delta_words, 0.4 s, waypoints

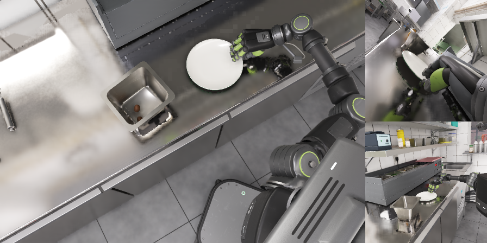R 149 949 507, -51 86 -8, -85 -52 -13, 15, tips 17 33 113, 25 63 113, 8 66 114, -11 67 111, -28 60 99. Camera 1843, -4 96 29, 100 4 0

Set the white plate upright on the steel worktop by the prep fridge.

R left 4 up 12 tipaway 1 tipright 10 open 58t499468500i500530499m498528500r499528501l500531495
